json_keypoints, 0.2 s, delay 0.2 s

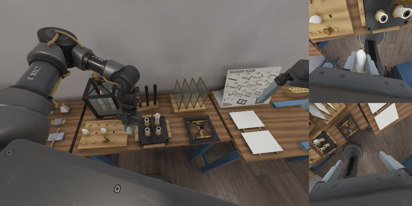R 428 -309 506, 0 0 -100, 0 -100 0, 110. L 338 203 225, -32 2 -95, -7 -100 0, 30. Base. Head 14 52. Camera 124 18 775, 60 15 -79, 25 -97 0
{"right": {"points": [428.2, -308.6, 625.7, 428.1, -243.7, 505.6, 428.0, -373.7, 505.8]}, "left": {"points": [376.6, 200.3, 338.5, 336.3, 177.4, 225.0, 339.7, 227.7, 224.8]}, "base": [0.0, 0.0, 0.000], "head": [0.249, 0.907]}

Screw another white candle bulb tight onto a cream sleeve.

{"right": {"points": [427.6, -308.3, 626.2, 427.6, -243.3, 506.2, 427.5, -373.3, 506.2]}, "left": {"points": [435.7, 89.9, 368.5, 390.3, 85.3, 255.1, 410.2, 126.2, 254.7]}, "base": [-0.1, 0.0, 0.000]}
